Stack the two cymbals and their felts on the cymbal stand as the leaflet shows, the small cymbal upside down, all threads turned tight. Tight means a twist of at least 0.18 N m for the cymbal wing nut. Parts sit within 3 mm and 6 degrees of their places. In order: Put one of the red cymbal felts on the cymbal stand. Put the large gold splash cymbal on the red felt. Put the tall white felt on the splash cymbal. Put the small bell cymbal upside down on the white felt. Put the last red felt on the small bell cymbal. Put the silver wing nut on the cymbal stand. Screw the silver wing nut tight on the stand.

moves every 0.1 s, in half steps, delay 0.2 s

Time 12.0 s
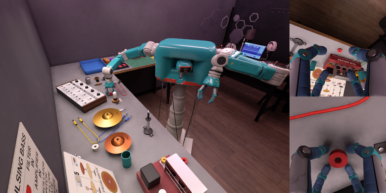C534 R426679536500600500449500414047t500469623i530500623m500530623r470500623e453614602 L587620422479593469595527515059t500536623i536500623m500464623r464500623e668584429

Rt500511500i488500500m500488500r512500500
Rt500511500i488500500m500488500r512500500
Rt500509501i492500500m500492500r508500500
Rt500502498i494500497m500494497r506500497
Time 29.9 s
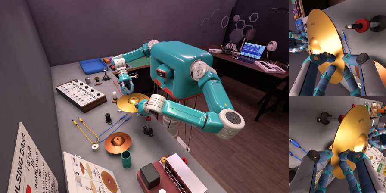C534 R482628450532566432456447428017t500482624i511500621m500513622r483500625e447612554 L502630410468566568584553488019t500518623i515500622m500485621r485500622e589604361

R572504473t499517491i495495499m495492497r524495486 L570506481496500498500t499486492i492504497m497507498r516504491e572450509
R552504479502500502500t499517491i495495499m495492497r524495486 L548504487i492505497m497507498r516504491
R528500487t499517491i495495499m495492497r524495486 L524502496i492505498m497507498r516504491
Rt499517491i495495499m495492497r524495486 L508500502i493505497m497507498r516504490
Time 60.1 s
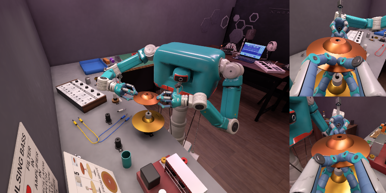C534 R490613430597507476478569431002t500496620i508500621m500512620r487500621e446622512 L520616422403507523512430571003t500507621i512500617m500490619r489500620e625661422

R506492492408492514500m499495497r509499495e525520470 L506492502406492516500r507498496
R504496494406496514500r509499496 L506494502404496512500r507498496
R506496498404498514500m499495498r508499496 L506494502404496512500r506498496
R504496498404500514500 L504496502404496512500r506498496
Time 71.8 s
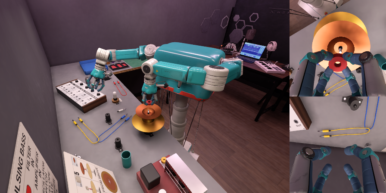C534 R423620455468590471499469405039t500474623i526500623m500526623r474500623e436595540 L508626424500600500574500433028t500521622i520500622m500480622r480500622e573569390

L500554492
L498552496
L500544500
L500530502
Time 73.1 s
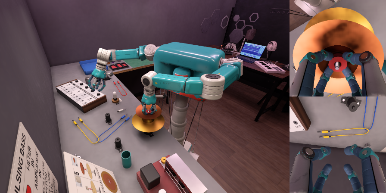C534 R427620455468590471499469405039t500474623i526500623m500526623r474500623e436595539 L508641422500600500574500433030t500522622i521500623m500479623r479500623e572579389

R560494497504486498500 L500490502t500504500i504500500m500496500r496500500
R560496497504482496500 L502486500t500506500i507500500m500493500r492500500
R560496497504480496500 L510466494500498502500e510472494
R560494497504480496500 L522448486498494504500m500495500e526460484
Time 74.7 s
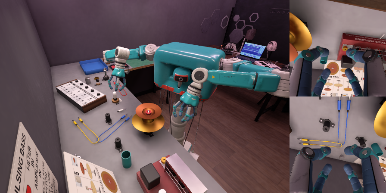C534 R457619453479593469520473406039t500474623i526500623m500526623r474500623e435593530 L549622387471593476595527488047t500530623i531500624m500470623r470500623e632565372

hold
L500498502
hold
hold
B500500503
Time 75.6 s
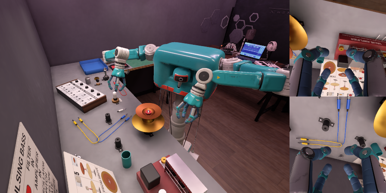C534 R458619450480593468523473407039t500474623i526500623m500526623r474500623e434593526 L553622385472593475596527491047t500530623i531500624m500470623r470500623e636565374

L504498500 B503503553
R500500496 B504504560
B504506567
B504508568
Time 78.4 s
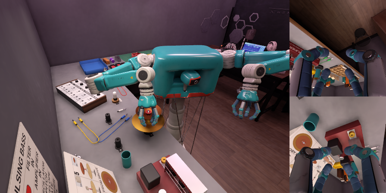C534 R500621377505593463578474444035t500475622i524500622m500524622r476500622e435593427 L623622390494593463579527555047t500530623i531500624m500470623r470500623e693565436

R398530498502494512500t500498501i504500501m500503501r497500501 L506496510
R394532496500496518500 L502498504
R390534496496498520500r496500502
R390534498494496522500 L498498498
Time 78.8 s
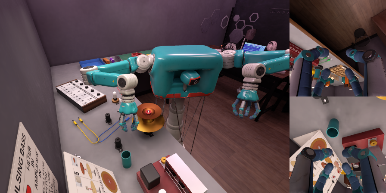C534 R478629376498594465583482446033t500476623i523500622m500523622r477500622e425588443 L624622392495593463579527556047t500530623i531500624m500470623r470500623e694565438

R392532500498496520500 L498496502
R390532502502496514500 L496496502
R388532498512494506500
R390532494522492498500 L500498500
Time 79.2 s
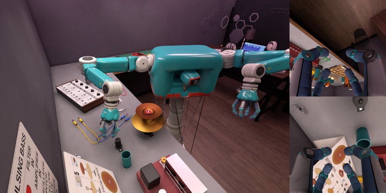C534 R453637376487592464586493450036t500475623i525500623m500524623r475500623e421579455 L624622392495593463578527556047t500530623i531500624m500470623r470500623e694565438

R392536494530492491500
R394540494534494487500
R398548494534494485500
R410558496530494485500
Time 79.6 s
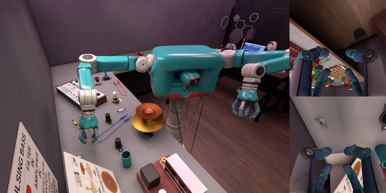C534 R429646375494599484588498453036t500475623i525500623m500524623r475500623e421583454 L624622392495593463578527556047t500530623i531500624m500470623r470500623e694565438

R438560499520496492500
R468550501
R486528502502500502500
hold
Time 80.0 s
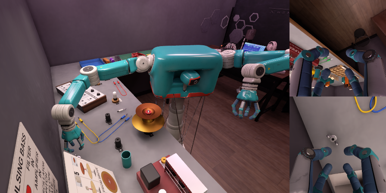C534 R416659374501600499590498456036t500475623i525500623m500524623r475500623e424595446 L624622391495593463578527556047t500530623i531500624m500470623r470500623e694565438

hold
hold
hold
R496514502500528500500
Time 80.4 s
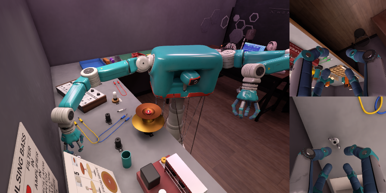C534 R415660374501600500590499456036t500475623i525500623m500524623r475500623e425596445 L624622392495593463578527556047t500530623i531500624m500470623r470500623e694565438

R492530504500558500500
R492536504500572500500
R494534502500574500500
R494542504500568500500
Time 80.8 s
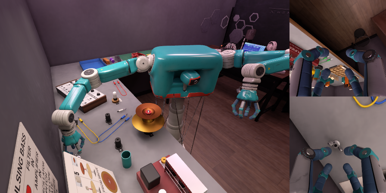C534 R414666374501600500569500427036t500475623i525500623m500524623r475500623e425599445 L624622392495593463578527556047t500530623i531500624m500470623r470500623e694565438

R494552504500554500500
R496550504500532500500
R500542500
R500522500
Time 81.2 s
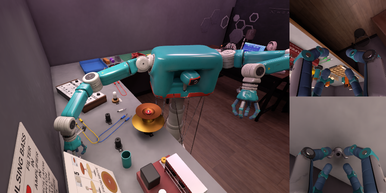C534 R413676375500600500534500406036t500475623i525500623m500524623r475500623e427605444 L624622392495593463578527556047t500530623i531500624m500470623r470500623e694565438

hold
hold
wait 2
R502498502e502516504
Re506532506
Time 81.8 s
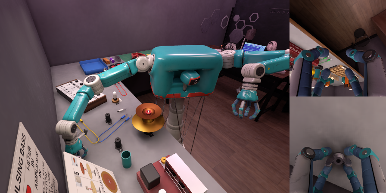C534 R413680375500600500534500406036t500475623i525500623m500524623r475500623e428606443 L624622392495593463578527556047t500530623i531500624m500470623r470500623e694565438

Re510538506
Re512536504
Re514536502
Re516538502
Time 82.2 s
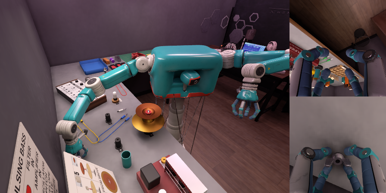C534 R413679375500600500534500406036t500475623i525500623m500524623r475500623e430614445 L624622392495593463578527556047t500530623i531500624m500470623r470500623e694565438

Re518536500
R500500502e520536498
Re520534496
hold
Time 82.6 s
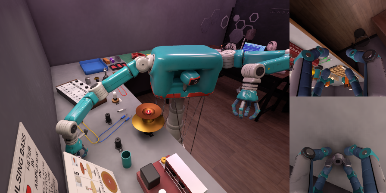C534 R413679375500600500534500406036t500475623i525500623m500524623r475500623e433622444 L624622392495593463578527556047t500530623i531500624m500470623r470500623e694565438

hold
hold
hold
Rt500507500i493500500m500493500r508500500
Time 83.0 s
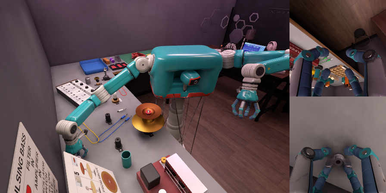C534 R413680375500600500534500406036t500475623i525500623m500524623r475500623e435624444 L624622392495593463578527556047t500530623i531500624m500470623r470500623e694565438

Rt500512500i489500500m500489500r512500500
Rt500512500i488500500m500488500r512500500
Rt500507500i493500500m500493500r507500500
Rt500503498i494500497m500494497r507500497
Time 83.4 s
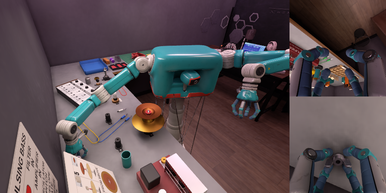C534 R413680375500600500534500406022t500483623i519500623m500518623r482500624e435624444 L624622392495593463578527556047t500530623i531500624m500470623r470500623e694565438

R500498502t500504497i493500496m500492495r508500495
R500480502500498500500i494500496
R500442502498492500500t500507497i491500496m500490496r509500496
R504410502494480506500t500508497i490500496m500490496r510500496e480478516
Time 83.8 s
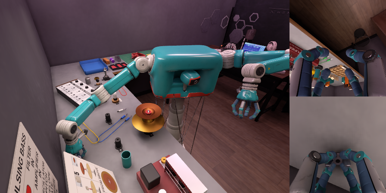C534 R413679375500600500534500406013t500487622i514500622m500514622r487500622e434624444 L624622392495593463578527556047t500530623i531500624m500470623r470500623e694565438

R512394504486462514500i489500495m500488495r511500495
R522392506480448522500t500509496i488500495m500487494r513500494
R534398505477440530500t500509495i487500494m500486493
R548410503477438532500t500510494i486500492m500485491r515500492
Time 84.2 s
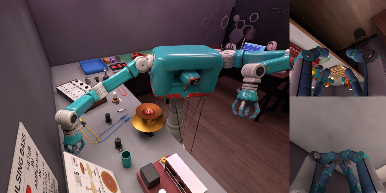C534 R415660375493599491554496416012t500488623i513500622m500513623r487500623e428618452 L624622392495593463578527556047t500530623i531500624m500470623r470500623e694565438

R564424503483436532500i486500492
R574438503489432532500t500508496i488500494m500487493r512500494
R582452504499430528500t500507497i490500495m500489495r511500495
R588462502506430522500
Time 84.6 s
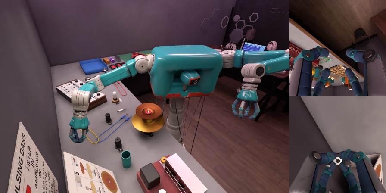C534 R426641375479593469587504451012t500488622i513500622m500513623r487500623e423611460 L624622392495593463578527556047t500530623i531500624m500470623r470500623e694565438

R590470502510430520500
R588476502512430520500e503480470
R588478504514428520500e505482464
R588478504512428518500e507482462
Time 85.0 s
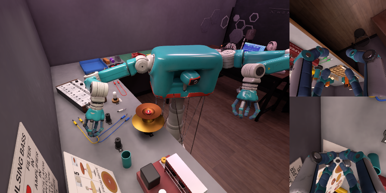C534 R445634376481591463598522504012t500488623i513500622m500513623r487500623e423605456 L624622392495593463578527556047t500530623i531500624m500470623r470500623e694565438

R588476506510428518500e513486456
R588476506510428518500
R590478506514428516500e521484444
R592476506518430514500e525466436
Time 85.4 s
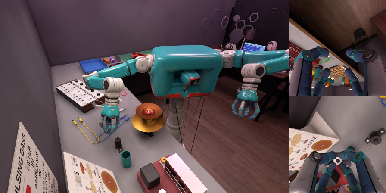C534 R465629377488592463576532556012t500488623i513500622m500513623r487500623e425602446 L624622392495593463578527556047t500530623i531500624m500470623r470500623e694565438

R594476506524430510500e533458427
R594476506530432507500t500509495i489499494m500487493r512499493e545456419
R600474506534434505500i489499494e556448413
R604472506534438503500i489499494e564446415
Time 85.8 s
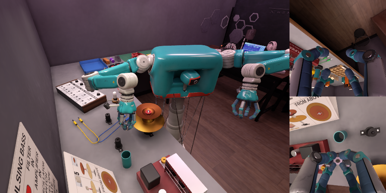C534 R486625378497597474532525591012t500488623i513500622m500513623r487500623e433594430 L624622392495593463578527556047t500530623i531500624m500470623r470500623e694565438

R606470508528444501500i488499494r513499494e573448421
R600474508520454502500e571450435 Le498498500
R578478509508474502500e557454455
R550484507502490500500e534478475
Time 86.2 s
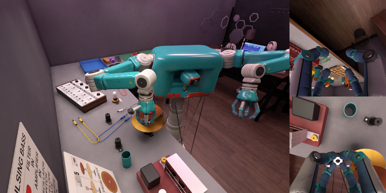C534 R509620380500600497487503599012t500488623i513500622m500513623r487500623e448582413 L624622391495593463578527556047t500530623i531500624m500470623r470500623e693565438

R522490504500496498500e514496490
Re504498498
hold
R500498502
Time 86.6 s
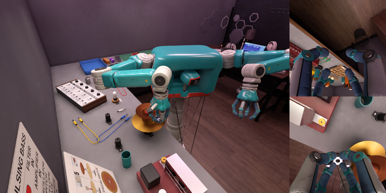C534 R518617381500600500478500598012t500488623i513500622m500513623r487500623e453578409 L624622392495593463578527556047t500530623i531500624m500470623r470500623e693564438

B497500498
Rt500509495i488499494m501486492r513499493 B486500493
B471500487
Ri488499494m501486492r513499493 B458499485
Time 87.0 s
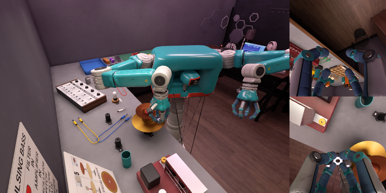C534 R517618382500600500479500598012t500488623i513500622m500513623r487500623e451578414 L623622391494593463579527555047t500530623i531500624m500470623r470500623e693565438

Ri488499494m501486493r513499494 B450499480
R500496504i488499494m501486493r512499494 B448499474
Ri488499494m501486493r512499494 L498500496 B450498472
Ri488499494m501486492r513499493 B459498473
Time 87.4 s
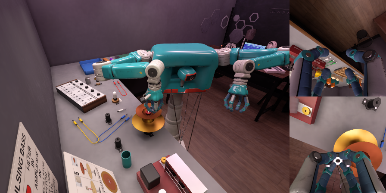C534 R511617405500600500485500599012t500488623i513500622m500513623r487500623e447578441 L617622409492593463582527551047t500530623i531500624m500470623r470500623e689565453

Ri488499494m501486492r513499493 B471497476
Ri488499494m501486492r513499493 B486496483
Ri488499494m501486492r512499493
Ri488498494m501486492r512498493 L500502492
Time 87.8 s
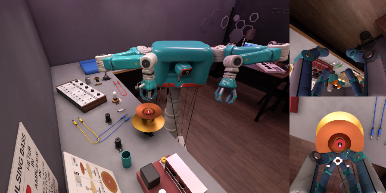C534 R506617424500600499489501599012t500488623i513500623m500513623r488500623e444578459 L612621423491592463584527547047t500530623i531500624m500470623r470500623e686565460

R502498500i488498494m501486493r512498494
Ri488498494m501486493r512498494
Ri488498494m501486493r512498494
Ri488498494m501486492r512498493
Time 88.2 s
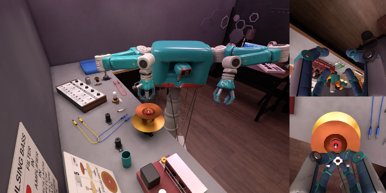C534 R504618424500600500491500600012t500488623i513500622m500513623r487500623e443578461 L610622421490593464585527545047t500530623i531500624m500470623r470500623e685565459

Ri488498494m501486492r512498494
Ri488498494m501486492r512498494
Ri488498494m501486492r512498494
R500498502i488498494m501486492r512498494 B500500500
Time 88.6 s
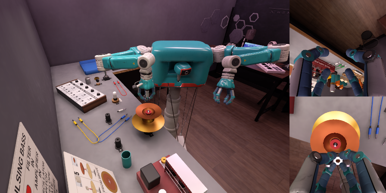C534 R504618424500600500491500600012t500488623i513500622m500513623r487500623e443578461 L610622421490593464585527545047t500530623i531500624m500470623r470500623e685565459

R508512498500496500500i488498494m501486492r512498494
R514528500500494500500i488498494m501486492r512498494
R516532502i488498494m501486492r512498494
R512526504500498500500i488498494m501486492r512498494
